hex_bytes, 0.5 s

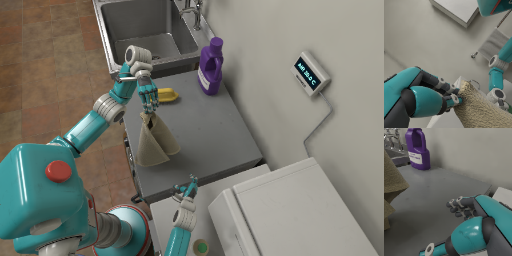R 31 783 209, -45 64 62, 81 0 59, 61, tips 10 -5 82, 14 67 83, 2 67 83, -8 67 81, -18 66 69. L -83 506 333, 21 72 -66, -22 69 69, 0, tips 11 -26 83, 15 -35 83, 4 -33 84, -8 -28 80, -17 -30 72. Camera 906, 7 87 48, 100 -8 0

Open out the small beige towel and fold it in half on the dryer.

80080080080080080007E800800800800800800800800800800800800800800800800800800800800800FFF800800800800800800800800800800800800800800800
